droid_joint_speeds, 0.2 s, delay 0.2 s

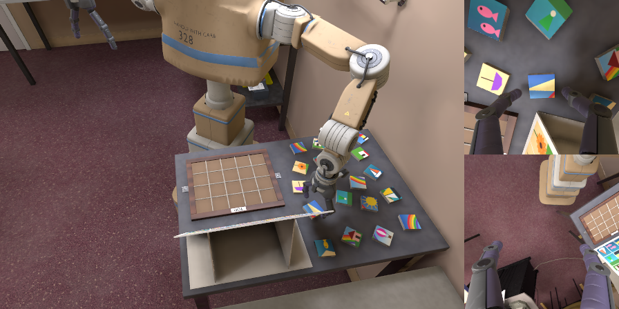R joints 154 16 -123 91 -84 59 60, 351 -209 434, 0 0 -100, 0 100 0, 126, tips 0 -74 146, 0 74 147. L joints 97 69 -125 83 -61 6 -18, 329 543 40, -1 0 -100, 54 84 -1, 67, tips 0 42 146, 0 -42 146. Torso joints 532. Base. Camera 893 550 860, -58 -32 -75, -47 88 -1

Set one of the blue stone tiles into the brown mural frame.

[0.00, 0.00, 0.00, 0.00, 0.00, 0.00, 0.00, 0.00, 0.000, 0.000, 0.000, 0.000, 0.000, 0.000, 0.02, 0.01, 0.01, 0.03, -0.02, -0.01, 0.01, 0.47, 0.000, 0.000, 0.000, 0.000, 0.000, 0.000, 0.000, 0.000, 0.000, 0.00]
